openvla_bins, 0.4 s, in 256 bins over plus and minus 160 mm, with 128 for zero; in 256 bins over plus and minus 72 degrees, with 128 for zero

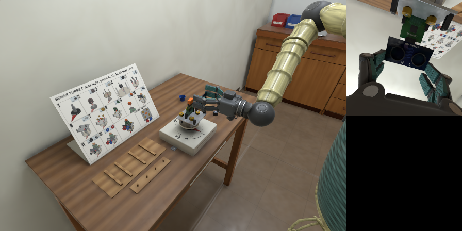R 113 -79 801, -82 -32 47, -57 48 -67, 90. Base. Camera 648, 0 -81 -59

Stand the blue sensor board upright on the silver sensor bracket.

128 143 138 128 128 128 184 128 128 128
